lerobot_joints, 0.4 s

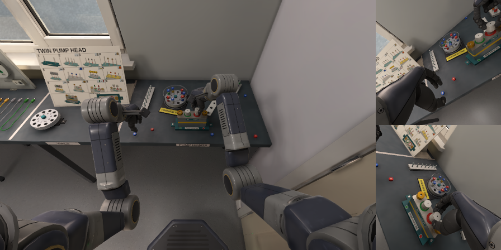R joints -15 42 3 77 8 -83 -16, 601 -43 121, 0 1 -100, 87 49 0, 18, tips 14 30 124, 24 62 125, 6 63 125, -10 43 56, -22 41 51. L joints -6 24 11 110 -1 -97 -6, 499 211 133, -1 0 -100, -100 0 1, 29, tips 15 -25 124, 24 -69 125, 6 -69 126, -10 -40 66, -22 -39 60. Torso joints 582. Base. Head 0 52. Camera 109 0 636, 61 0 -79, 0 -100 0
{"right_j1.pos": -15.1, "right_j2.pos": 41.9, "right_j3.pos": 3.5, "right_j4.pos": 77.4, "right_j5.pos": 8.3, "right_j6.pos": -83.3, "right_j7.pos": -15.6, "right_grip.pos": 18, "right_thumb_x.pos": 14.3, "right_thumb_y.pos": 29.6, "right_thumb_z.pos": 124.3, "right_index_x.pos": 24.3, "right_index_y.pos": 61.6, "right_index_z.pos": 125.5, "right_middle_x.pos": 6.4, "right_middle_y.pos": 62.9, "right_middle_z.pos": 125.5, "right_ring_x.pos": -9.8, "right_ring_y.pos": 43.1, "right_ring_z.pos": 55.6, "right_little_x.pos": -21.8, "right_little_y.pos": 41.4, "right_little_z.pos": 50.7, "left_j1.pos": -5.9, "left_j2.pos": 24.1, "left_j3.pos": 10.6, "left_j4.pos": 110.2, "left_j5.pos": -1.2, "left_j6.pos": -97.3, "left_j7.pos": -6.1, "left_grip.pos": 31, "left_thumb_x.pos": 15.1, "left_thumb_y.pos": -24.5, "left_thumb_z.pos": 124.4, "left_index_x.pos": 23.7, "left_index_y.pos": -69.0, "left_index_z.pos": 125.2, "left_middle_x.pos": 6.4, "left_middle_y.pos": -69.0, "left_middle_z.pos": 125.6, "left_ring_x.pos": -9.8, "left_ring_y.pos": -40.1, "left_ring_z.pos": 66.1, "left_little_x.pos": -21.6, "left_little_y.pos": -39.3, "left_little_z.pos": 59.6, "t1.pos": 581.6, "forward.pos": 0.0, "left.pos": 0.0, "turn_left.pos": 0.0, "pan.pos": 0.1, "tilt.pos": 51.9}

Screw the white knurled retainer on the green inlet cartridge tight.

{"right_j1.pos": -15.1, "right_j2.pos": 41.1, "right_j3.pos": 3.5, "right_j4.pos": 77.0, "right_j5.pos": 8.4, "right_j6.pos": -82.2, "right_j7.pos": -15.8, "right_grip.pos": 3, "right_thumb_x.pos": 15.2, "right_thumb_y.pos": 41.5, "right_thumb_z.pos": 121.3, "right_index_x.pos": 23.0, "right_index_y.pos": 55.5, "right_index_z.pos": 123.5, "right_middle_x.pos": 6.2, "right_middle_y.pos": 57.4, "right_middle_z.pos": 123.6, "right_ring_x.pos": -9.9, "right_ring_y.pos": 43.3, "right_ring_z.pos": 55.2, "right_little_x.pos": -21.1, "right_little_y.pos": 40.6, "right_little_z.pos": 51.2, "left_j1.pos": -6.0, "left_j2.pos": 24.1, "left_j3.pos": 10.6, "left_j4.pos": 110.2, "left_j5.pos": -1.2, "left_j6.pos": -97.3, "left_j7.pos": -6.0, "left_grip.pos": 31, "left_thumb_x.pos": 15.1, "left_thumb_y.pos": -24.4, "left_thumb_z.pos": 124.4, "left_index_x.pos": 23.6, "left_index_y.pos": -68.3, "left_index_z.pos": 125.2, "left_middle_x.pos": 6.3, "left_middle_y.pos": -68.2, "left_middle_z.pos": 125.6, "left_ring_x.pos": -9.9, "left_ring_y.pos": -40.1, "left_ring_z.pos": 66.2, "left_little_x.pos": -21.4, "left_little_y.pos": -39.4, "left_little_z.pos": 59.7, "t1.pos": 581.7, "forward.pos": 0.0, "left.pos": 0.0, "turn_left.pos": 0.0, "pan.pos": 0.1, "tilt.pos": 51.9}
